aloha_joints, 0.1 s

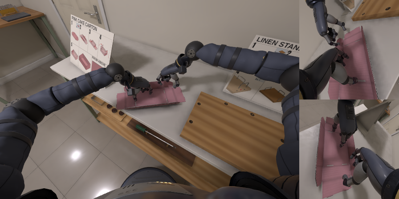R joints 90 43 -98 92 99 -55 -14, 557 -135 61, -10 -11 -99, 47 87 -14, 41, tips 15 8 117, 14 86 118, 6 43 74, -10 40 66, -22 39 59. L joints 66 30 -75 99 69 -58 0, 523 1 27, 1 0 -100, -42 91 -1, 51, tips 16 -2 124, 15 -92 126, 6 -44 74, -10 -41 66, -22 -39 60. Torso joints 691. Base. Head -4 53. Camera 124 -5 515, 61 -4 -79, -7 -100 0
[1.154, 0.527, -1.302, 1.728, 1.210, -1.019, 0.001, 0.53, 0.016, -0.002, 0.124, 0.015, -0.092, 0.126, 0.006, -0.044, 0.074, -0.010, -0.041, 0.066, -0.022, -0.039, 0.060, 1.574, 0.744, -1.708, 1.612, 1.722, -0.954, -0.247, 0.43, 0.015, 0.008, 0.117, 0.014, 0.086, 0.118, 0.006, 0.043, 0.074, -0.010, 0.040, 0.066, -0.022, 0.039, 0.059, 0.691, 0.000, 0.000, 0.000, -0.072, 0.919]

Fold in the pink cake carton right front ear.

[1.155, 0.530, -1.315, 1.773, 1.080, -1.042, 0.234, 0.54, 0.016, -0.001, 0.124, 0.015, -0.092, 0.126, 0.006, -0.044, 0.074, -0.010, -0.041, 0.066, -0.021, -0.039, 0.060, 1.535, 0.794, -1.667, 1.624, 1.818, -0.991, -0.482, 0.43, 0.015, 0.009, 0.116, 0.014, 0.086, 0.118, 0.006, 0.043, 0.074, -0.010, 0.040, 0.066, -0.021, 0.040, 0.060, 0.693, 0.000, 0.000, 0.000, -0.072, 0.919]
